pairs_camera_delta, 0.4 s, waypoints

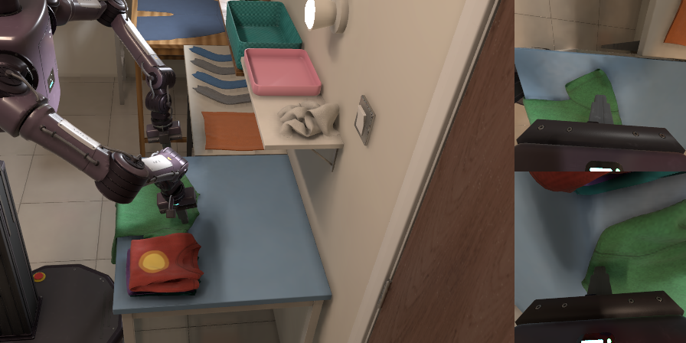R -225 148 1669, 13 65 75, -98 18 2, 0. L -301 -53 1832, 6 81 59, 99 -13 8, 0. Base. Camera 1203, 9 -77 -63

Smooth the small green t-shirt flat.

R: position x=-1 y=+3 z=+1 rotation rx=+0.0 ry=-0.1 rz=+0.1 grip=+1 | L: position x=+22 y=+25 z=-24 rotation rx=-1.1 ry=+1.7 rz=-2.3 | base forward=+0 left=+0 turn_left=+0.0
